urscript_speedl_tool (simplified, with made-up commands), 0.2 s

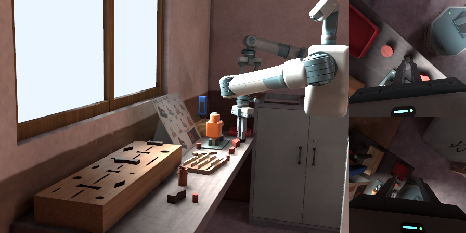R 441 239 2559, 0 100 0, 99 0 13, 73. L 374 498 2305, 0 100 0, 53 0 -85, 16. Base. Camera 528, 0 17 99, 100 -2 0

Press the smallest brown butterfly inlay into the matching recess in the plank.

right: speedl(in_tool([0.000, 0.000, 0.000, 0.00, 0.00, 0.00]), a=5)
right: rq_move(110)
left: speedl(in_tool([-0.001, 0.000, -0.002, 0.00, 0.00, 0.00]), a=5)
left: rq_move(254)
set_base([0.000, 0.000, 0.00])
